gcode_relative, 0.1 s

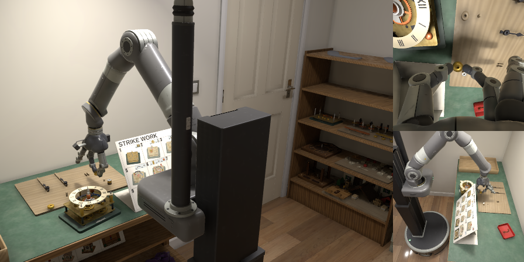R 616 86 120, 6 1 -100, 100 6 6, 20, tips 0 -24 176, 30 114 166, 0 19 178, -30 120 161. Base. Camera -746 699 842, 71 -61 -35, -65 -76 3

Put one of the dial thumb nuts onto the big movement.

G91 G1 X5.7 Y17.6 Z10.5 A-0.2 B0.4 C7.6 S5.3
